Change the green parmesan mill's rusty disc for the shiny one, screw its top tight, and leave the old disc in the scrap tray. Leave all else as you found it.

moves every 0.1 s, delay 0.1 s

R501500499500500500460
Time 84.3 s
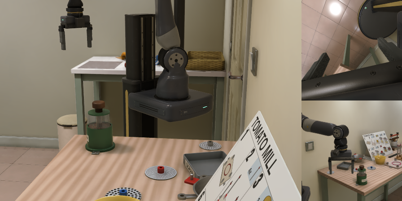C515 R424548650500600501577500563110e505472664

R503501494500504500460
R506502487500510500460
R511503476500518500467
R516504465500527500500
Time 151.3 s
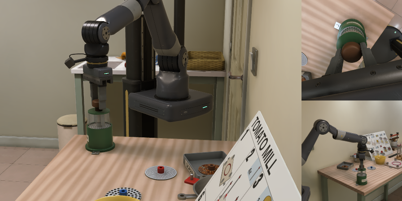C515 R457581547499600500451499587039e496492615

R500501500500552500500
R500501500500552500500
R501501500500551499500
R501501500500552499500
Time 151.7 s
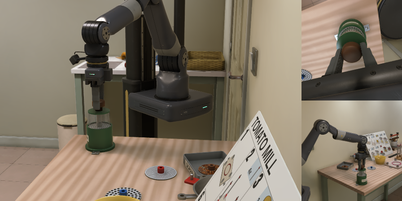C515 R457581547499600500516500599039e495492615

R501501501500552499500
R501501501500552499500
R501501501500552499500
R501501501500552499500
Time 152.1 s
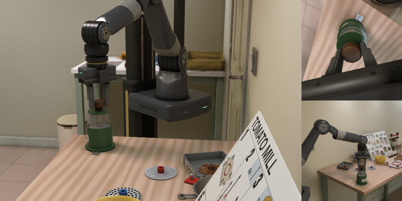C515 R456581547499600500586500551039e495492615

R501501501500552499500
R501501500500553499500
R501501500500552499500
R501501500500552499500
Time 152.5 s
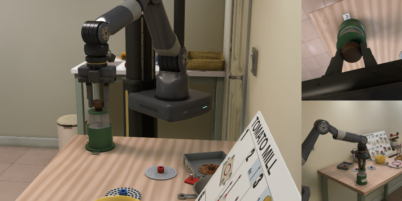C515 R456581547499600500599501485039e495492615

R501501500500552499500
R501501500500552499500
R501501500500552499500
R501501500499551499500
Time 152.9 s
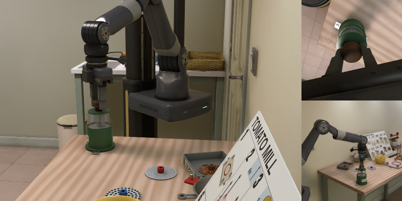C515 R456581547500600501551501414039e495492615

R501501500499552499500
R501501500499552499500
R501501500499552499500
R501501500499552499500
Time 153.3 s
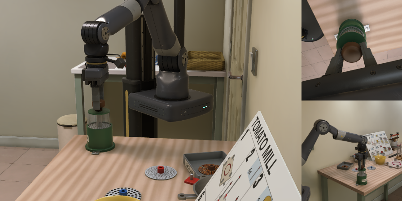C515 R456582547500600500476500403039e495492615

R501501500499551499500
R501501500499552499500
R501501500499553500500
R501501500499552500500
